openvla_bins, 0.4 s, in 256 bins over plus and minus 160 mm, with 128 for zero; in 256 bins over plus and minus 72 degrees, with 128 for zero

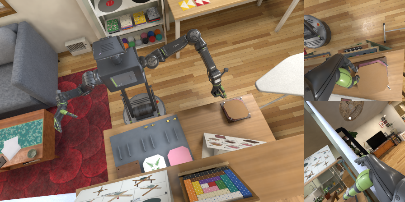R -526 136 1137, 79 54 -27, -59 60 -53, 96, tips 15 -12 123, 21 106 124, 4 106 125, -13 107 122, -28 104 102. L 534 -30 1345, 61 78 12, 19 0 -98, 4, tips 15 -33 124, 16 -62 125, 6 -44 73, -10 -40 65, -21 -39 59. Base. Camera 2226, -14 -40 -91

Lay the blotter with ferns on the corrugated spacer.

128 128 128 128 128 128 255 128 128 128 128 128 128 128 128 128 128 128 128 128 128 128 72 162 115 130 130 133 19 128 130 129 128 127 128 128 128 128 128 128 128 128 128 129 128 128 128
